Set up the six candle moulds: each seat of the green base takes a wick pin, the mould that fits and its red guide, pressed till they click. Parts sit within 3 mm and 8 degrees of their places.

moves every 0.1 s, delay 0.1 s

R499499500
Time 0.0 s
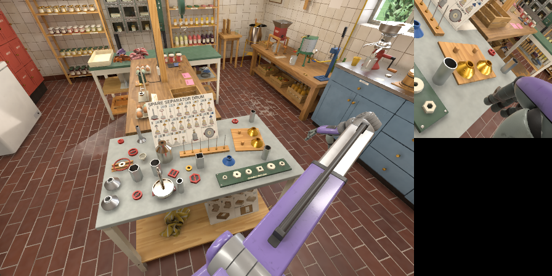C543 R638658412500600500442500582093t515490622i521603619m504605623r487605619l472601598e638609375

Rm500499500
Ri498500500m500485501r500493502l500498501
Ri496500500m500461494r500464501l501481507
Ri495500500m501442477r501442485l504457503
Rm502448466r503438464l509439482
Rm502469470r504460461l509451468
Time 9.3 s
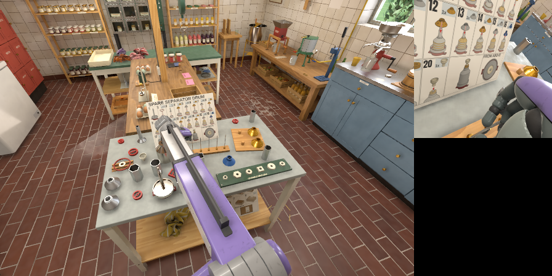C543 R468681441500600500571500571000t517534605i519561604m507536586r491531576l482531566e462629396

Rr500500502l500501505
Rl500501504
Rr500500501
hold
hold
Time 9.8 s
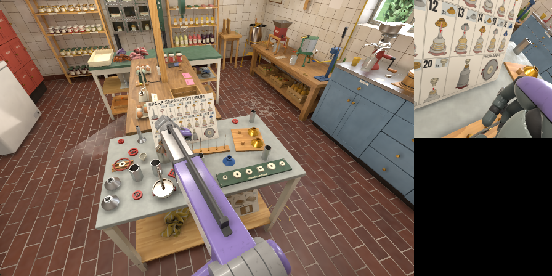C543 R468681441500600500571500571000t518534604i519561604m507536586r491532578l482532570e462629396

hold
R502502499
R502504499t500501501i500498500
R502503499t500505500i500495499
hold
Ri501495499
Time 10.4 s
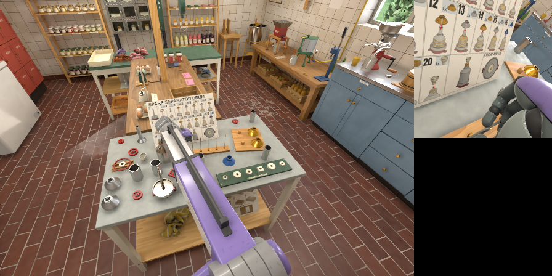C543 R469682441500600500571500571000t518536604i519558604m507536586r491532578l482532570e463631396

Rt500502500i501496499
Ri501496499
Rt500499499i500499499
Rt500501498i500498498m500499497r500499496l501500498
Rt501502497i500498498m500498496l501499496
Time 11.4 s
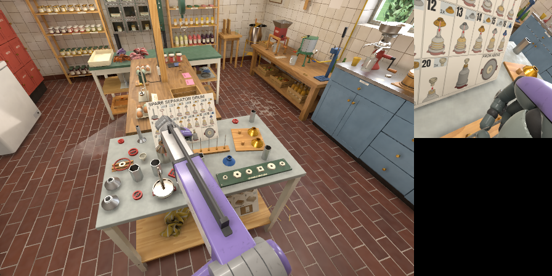C543 R469681441500600500571500571000t518539603i520553602m507533580r492530573l483531563e463629396

Rm500499496r500499496l501500498
hold
R501501500m500500497r500499496l500501498
R501504500
R501505499t501502499i500498499m500500499r500500499l501500500
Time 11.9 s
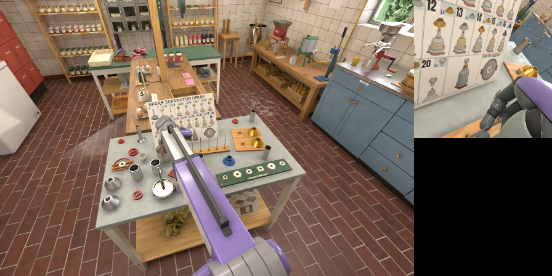C543 R469681441500600500571500571000t517539603i520554603m507532575r492529568l483531559e463630396

Rt500500499i500500499m500500501r500500502l500500501
R500500499t500499500i500501500
Rt500499500l500500501
Rt500498500i500501500m500500501
Rt500498500
Rt500494500i500505501m500500501r500501500l500500501
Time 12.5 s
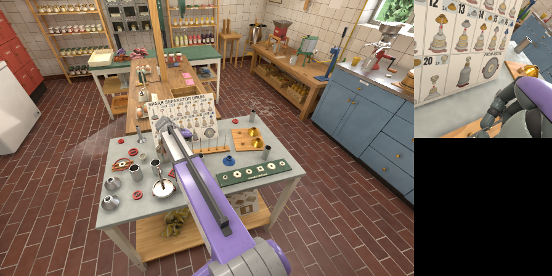C543 R469682441500600500571500571000t517537603i520555603m507532576r492529570l483531560e463631396

Ri499506502m500501506r500501503l500500504
Rt500498500m500503508r500502505l500500505
Rm500503508r499502505l500500505
Ri499501500m500503505r500501503l500500505
Rm499501503r500501503
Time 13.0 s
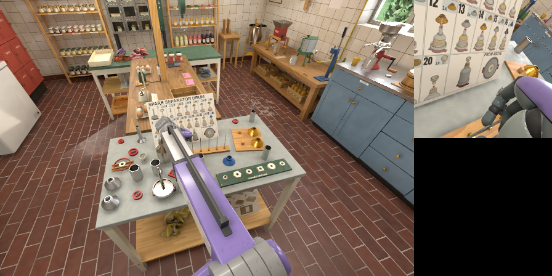C543 R469683441500600500571500571000t517533603i519561605m507535584r491531575l483531565e463631396

hold
Rm500500501l500501502
hold
R501499500l500501502
hold
R502499501t500501501i500498500l500501502
Rt500505501i501495499
hold
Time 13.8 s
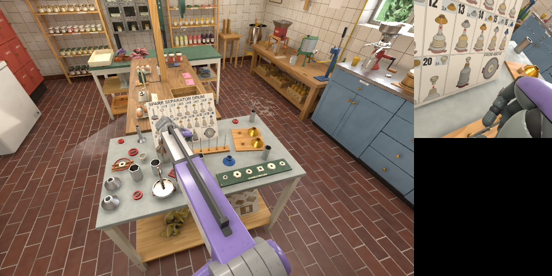C543 R469682441500600500571500571000t517535604i519560604m507536586r492532578l482532570e463631397

Rt500504500i501495499
Ri500495499
Rt500502500i500496499
Rt500499499i500499499
Rt501501498i501498498m500500499r500499498l500500499
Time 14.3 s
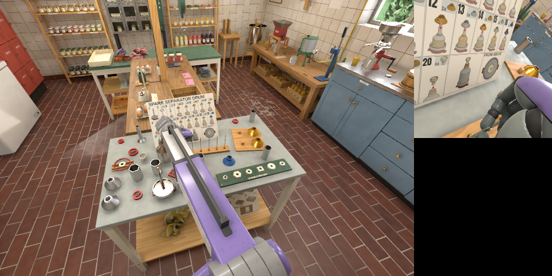C543 R469682441500600500571500571000t517538605i519555603m507536586r492532578l482532570e463631397

Rt501502497i501497498m500498496r500499496l501499497
R501496500t501503498i501496498l501499496
R501493500t500504498m500498496r500499496l502499496
R501494499m500498496r500499496l501499496
Rm500499496r500499496l501500496
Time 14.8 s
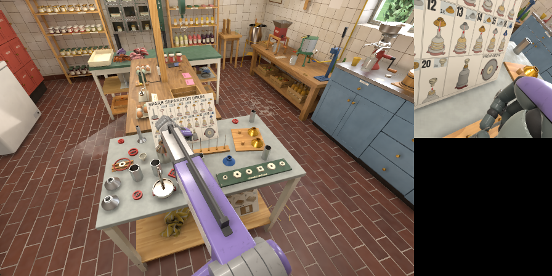C543 R469681441500600500571500571000t518539603i520553603m507533581r492530573l483531565e463629397

Ri500496498m500499496r500499496l501500497
Rm500499496r500499496l501500497
Rm500499496r500499496
R501493500
R501484500m500500497r500500496l500501499
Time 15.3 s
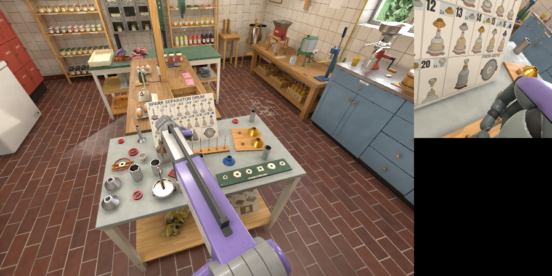C543 R469680441500600500571500571000t518539603i520553603m507532575r492529569l484530560e463629396

R501477499
R501476499
R500481499
R500490500
R501497500
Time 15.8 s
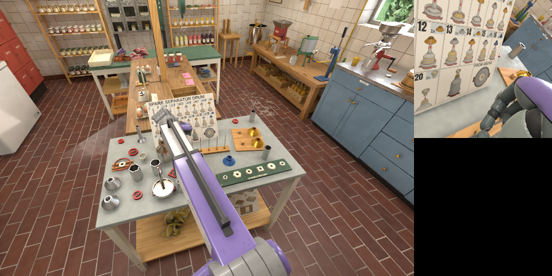C543 R469671441500600500571500571000t518539603i520553603m507532573r492529566l483531559e463621396

hold
hold
R502496498
R504492496
R509485493500503500500
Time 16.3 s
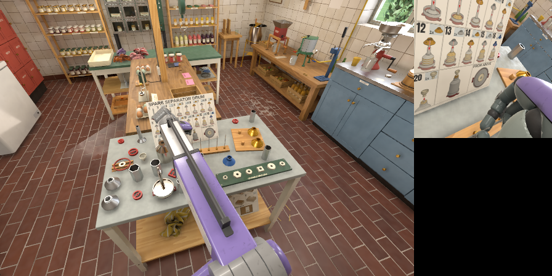C543 R470670441500600500571500571000t518539603i520553603m507532573r492529566l483531559e464620396

R515479488500507500500
R522475482500512500500
R528473477500516500500
R533476474500518500500
R536480472500519500500
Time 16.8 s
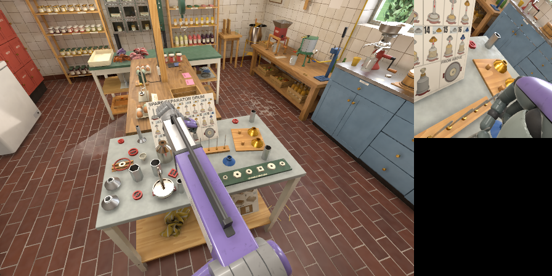C543 R481658432500600500584500554000t518539603i520553603m507532573r492529566l483531559e470610390

R538486470500520500500
R538491469499521499500
R538497470499520499500
R538502470499520499500
R539507470499520500500
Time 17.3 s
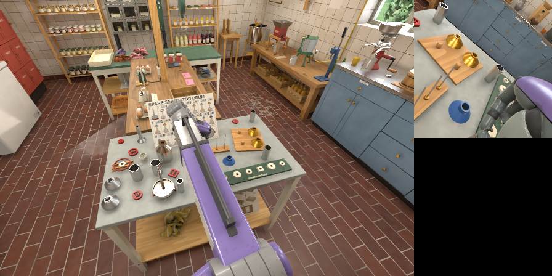C543 R500654416500600501598500522000t518539603i520553603m507532573r492529566l483531559e483607383

R538511470499520500500
R538517470499520499500
R537522471499520499500
R534527473500520500500
R530529476500518500500
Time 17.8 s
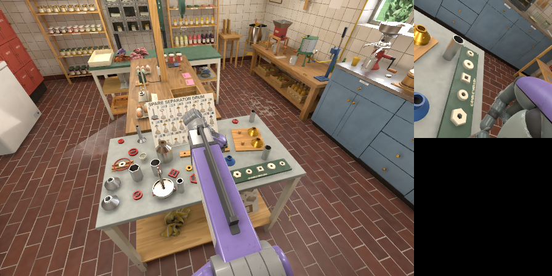C543 R518664402499600501599501487000t518539603i520553603m507532573r492529566l483531559e497615377

R522528482499513499500
R515524488499507499500
R509517493
R505510496500501500500
hold
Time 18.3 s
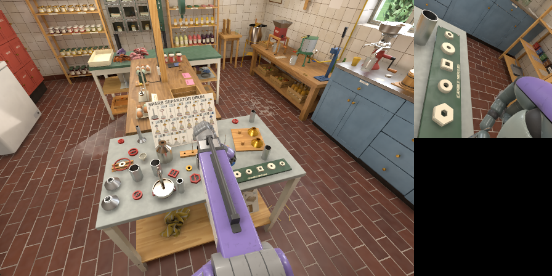C543 R526675396500600500597500474000t518539603i520553603m507532573r492529566l483531559e503624375

R500501500
hold
hold
hold
hold
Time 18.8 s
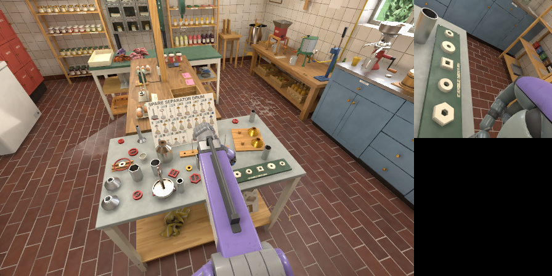C543 R526675396500600500597500474000t518539603i520553603m507532573r492529566l483531559e503625375

hold
R500500499
hold
hold
hold
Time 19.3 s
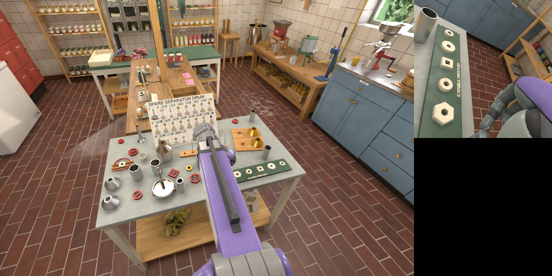C543 R526676396500600500597500474000t518539603i520553603m507532573r492529566l483531559e503625375

R500503500
R500506500
R501508500
R501509499
hold
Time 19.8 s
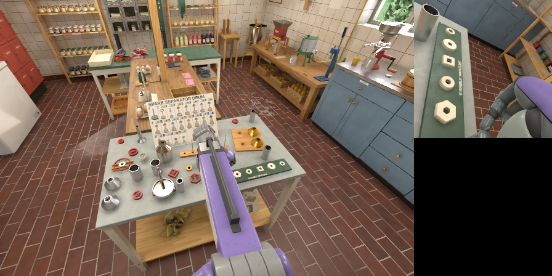C543 R526679396500600500597500474000t518539603i520553603m507532573r492529566l483531559e503628375

R500502500
hold
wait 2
R501502500
R501505500t501502499i501497498
Rt500501500i500499500r500500499
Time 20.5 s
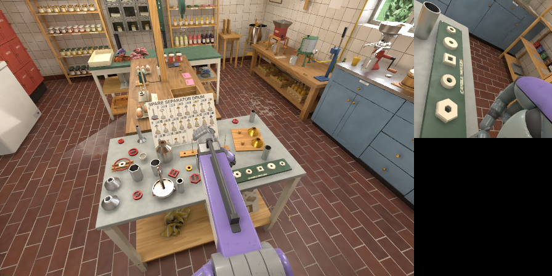C543 R526680396500600500597500474000t518539603i520553603m507532573r492529566l483531559e503629375

R500501499t500499500i500501500r500500499l499500500
Rr499500500l499500500
Ri500501500r499500500l501500500
Rt500499499i500501500r500500501l501500500
Rt500496500i499503501r501500500
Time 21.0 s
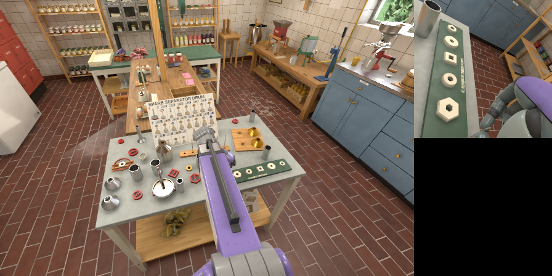C543 R526681396500600500597500474000t518538604i520555603m507532573r492529567l482531559e503629375

Rt500493500i499508501m500501503r500500503l500500503
Rt500495501i499507501m500502506r500500505l500500506
Rt500499501i499504501m500501506r499500505l500501506
R500498500t500502500m500501503r500500505l500501505
R500486500m500501503r499501503l500501504
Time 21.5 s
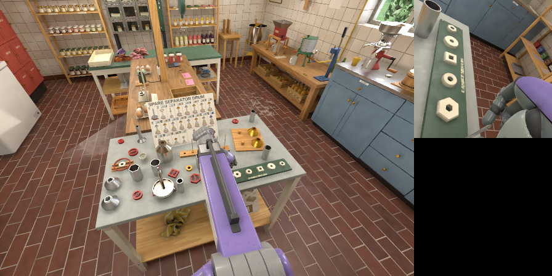C543 R526681396500600500597500474001t518532604i518562605m507534579r492529572l482531564e503629375

R498476503500498500500m500501503r500501503
R488478515500492500500r500501502l500501502
R478487527500486500500m499501503r500501502l500501502
R471495535500483500500m499501503r500501502l500500504
R470499536500482500500m500501503l500500503
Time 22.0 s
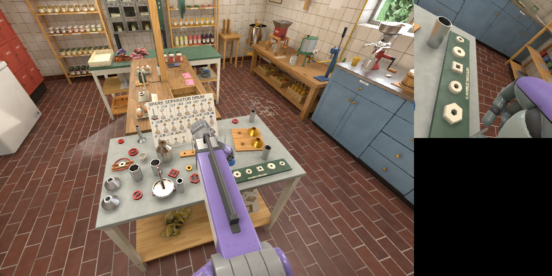C543 R519673404500600500599500487000t517534604i518562605m506535583r492530576l482532568e496622380

R469500536500481500500m500501503
R468500536500481501500m500501503
R467500535501481501500
R466499536501481501500
R466498535501481500500
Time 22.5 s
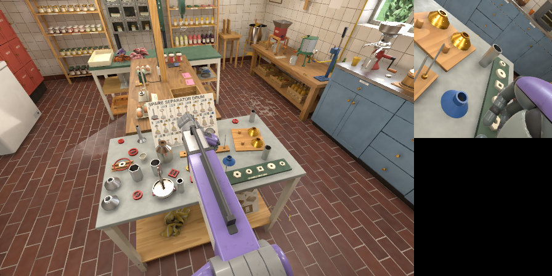C543 R503673422500600499598500521000t517534604i518562605m506536587r492531578l482532570e483622390

R466497534501481500500
R466496533501481501500
R466496533501481501500
R471500527501484501500
R479504519501489501500
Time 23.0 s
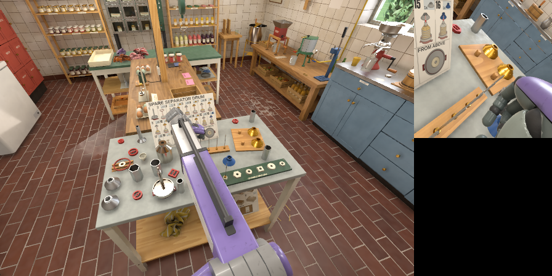C543 R485671440501600499586500551000t517534604i518562605m506536587r492531578l482532570e472621400

R489504510501494501500
hold
hold
R501499499
hold
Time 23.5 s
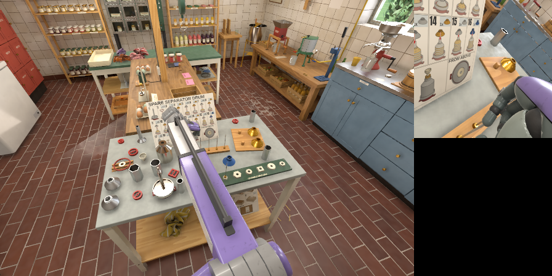C543 R481673443500600500582500557000t517534604i518562605m506536587r492531578l482532570e470622401

R501503499
R501511499
R501517499
R501518499
R501516499
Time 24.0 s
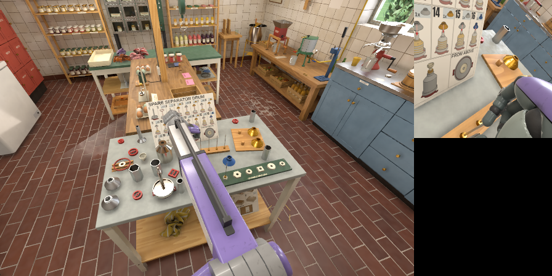C543 R481679443500600500582500557000t517534604i518562605m506536587r492531578l482532570e470627401

R501512499
R501507499
hold
hold
R500499500t500501500i500498499
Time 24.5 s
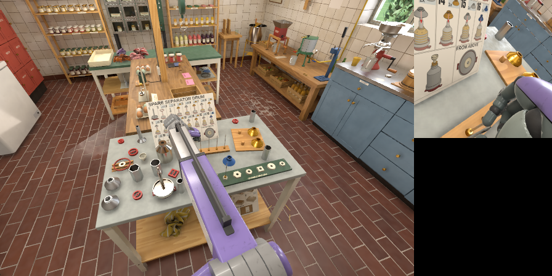C543 R481683443500600500582500557000t517534604i518562605m506536587r492531578l482532570e470631401

Rt500505500i501495498
hold
Ri501495499
Ri501496499
Rt500501500i500496499
Ri499500500
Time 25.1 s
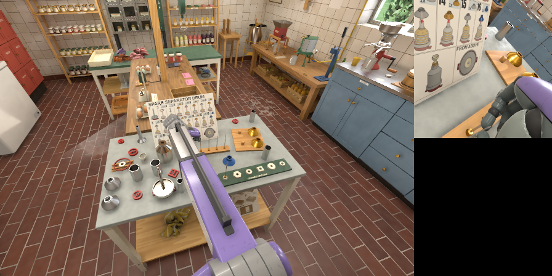C543 R481683443500600500582500557000t517539604i520556603m506536587r492531578l482532570e470631401

Rt500500499i500498499m500500499r500500499
Rt501502498i501497498m500498496r500499496l501499497
R501496499
R501493499t501504498i501496498m500498496r500499496l502499496
Rm500498496r500499496l502499496
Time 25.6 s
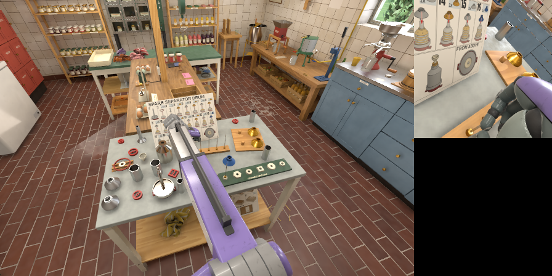C543 R481682443500600500582500557000t518539603i520554602m506534583r492530575l482531567e470630401

Rm500498496r500499496
Rm500499496r500499496l501499496
Rm500499496r500499496
Rm500499496r500499496
R501493500
R501483500m500500497r500500497l500501499
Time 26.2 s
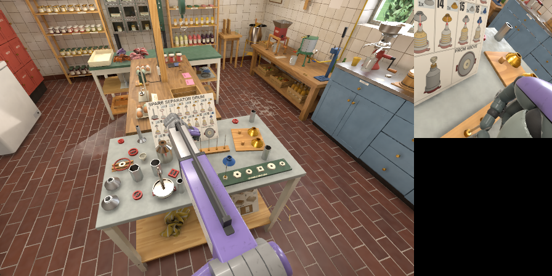C543 R481681443500600500582500557000t518539603i520554603m506532576r492528570l484530561e470629401

R501477499
R501476499
R500481499m500501498r499500497l500501499
R500490500
hold
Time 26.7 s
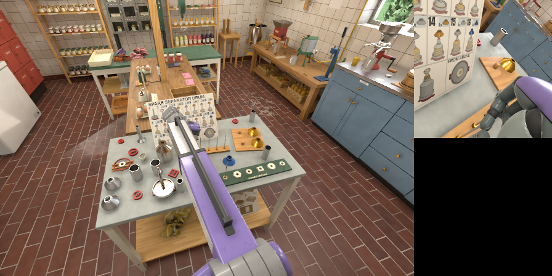C543 R481671443500600500582500557000t518539603i520554603m506532573r492529567l483531559e470621401

R501499500
R501499499r500501498l501500501
hold
hold
R503496498
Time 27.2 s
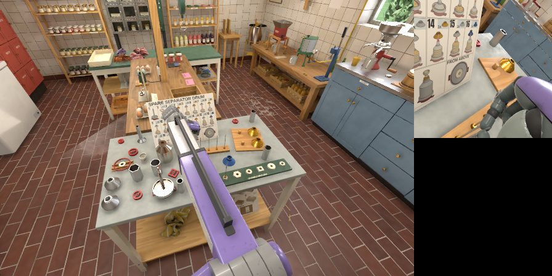C543 R481671443500600500582500557000t518539603i520554603m506533572r492529566l483531558e470621401

R506493496
R512488491500502500500
R519484486500506500500
R529481480500510500500
R536481475500513500500
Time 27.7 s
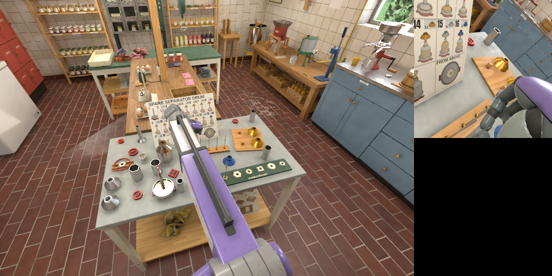C543 R487666439500600500585500553000t518539603i520554603m506533572r492529566l483531558e476616397

R542483471500514500500
R546486468499515499500
R549490467499516499500
R549494467500516499500
R548499466500516500500
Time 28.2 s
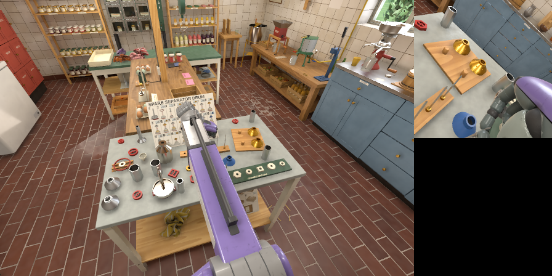C543 R509659424500600500596500529000t518539603i520554603m506533572r492529566l483531558e492611387

R548504466499516500500
R547509467499516499500
R545514469499515499500
R542520472499514499500
R535524476499513499500
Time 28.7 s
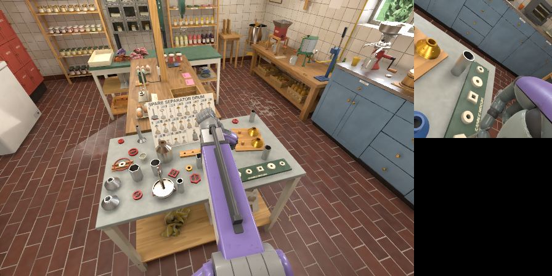C543 R533663407499600500600501503000t518539603i520554603m506533572r492529566l483531558e510616377

R526526482500509499500
R517523488500505499500
R510517493
R505511497
hold
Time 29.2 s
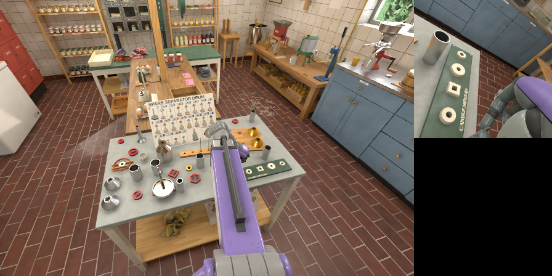C543 R543675400500600500600500491000t518539603i520554603m506533572r492529566l483531558e516624374

hold
hold
R500503500
R500507500
R500510499
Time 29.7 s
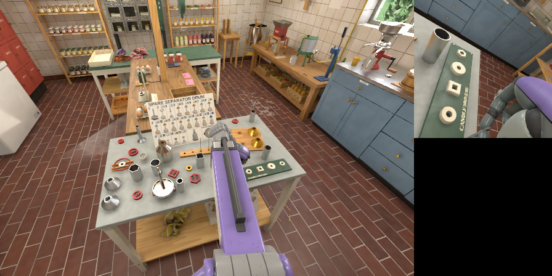C543 R543676400500600500600500491000t518539603i520554603m506533572r492529566l483531558e516626374

R500510499
R500506499
R500502500
hold
hold
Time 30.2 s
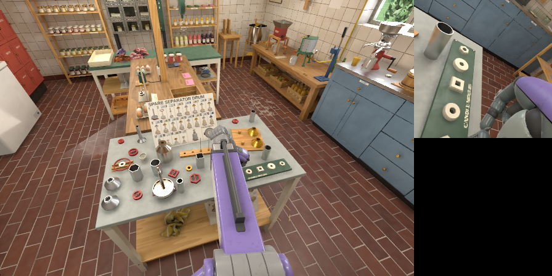C543 R543680400500600500600500491000t518539603i520554603m506533572r492529566l483531558e516628374

hold
R500502499
R500505499i500498499
R500504500t500501500i500499500r500500499l500500501
Rt500499500i500501500r500500499l501500500
R500500500r499500500l501500500
